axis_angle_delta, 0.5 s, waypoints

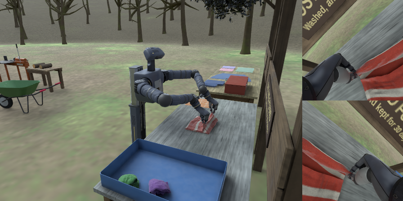R 572 -92 896, 3 -1 -100, 100 -5 3, 0, tips 16 39 124, 16 54 126, 7 45 63, -10 43 56, -22 42 51. L 591 151 893, 2 0 -100, -100 5 -2, 0, tips 15 -39 125, 16 -55 126, 7 -45 63, -10 -43 56, -22 -42 51. Base. Camera 884 -1568 1616, -44 83 -34, 88 47 -2

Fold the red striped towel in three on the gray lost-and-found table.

right position: -7.7 0.2 -3.8; rotation: -0.16 0.98 0.10 0.4; thumb: 0.4 3.8 -2.2; index: 0.9 -4.0 -2.5; middle: 0.0 0.0 0.0; ring: 0.0 0.0 0.0; little: 0.1 -0.1 0.0
left position: -7.5 0.2 -3.7; rotation: 0.06 0.99 -0.16 0.4; thumb: 0.6 -4.2 -2.3; index: 0.9 4.1 -2.5; middle: 0.0 0.0 0.0; ring: 0.0 0.0 0.0; little: 0.1 0.1 0.1
base: 0.0 0.0 0.0
